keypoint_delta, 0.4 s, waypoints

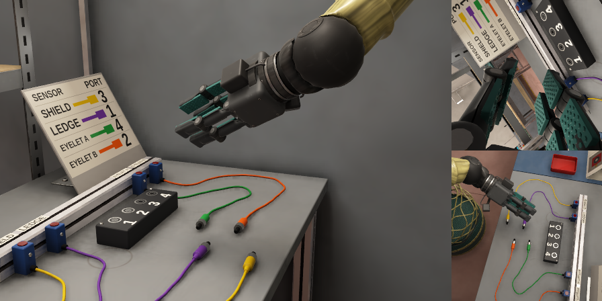R -42 174 755, -73 48 48, -8 64 -77, 33. Camera 375, 0 28 96, 100 0 0

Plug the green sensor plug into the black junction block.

R491520545480542437529544449
